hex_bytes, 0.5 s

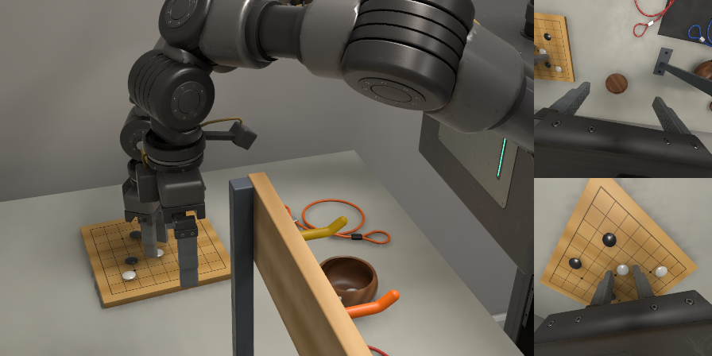R -179 745 1022, 0 100 0, -28 0 -96, 34. L -100 549 745, 0 100 0, 24 0 -97, 110. Base. Camera 784, 0 52 86, 100 -1 0

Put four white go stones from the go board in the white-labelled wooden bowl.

80A801877800800800B1C800800800800800800000800800800
